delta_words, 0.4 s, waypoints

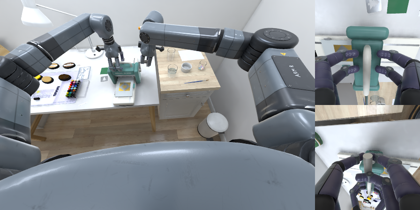R -90 493 608, -27 94 19, 3 21 -98, 0, tips 22 -12 176, 22 7 175, -22 -21 143, -22 -98 172. L -271 526 598, 0 100 0, -3 0 100, 41, tips 22 30 156, 22 -30 156, -22 -30 156, -22 30 156. Camera 1560, 0 88 48, 100 0 0

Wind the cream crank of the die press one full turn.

R down 2 away 1 tipaway 0 open 25t500482501i500510500m500501499r500500500 L down 7 tipaway 0 open 2t499500500i500498501m500499501r500500501
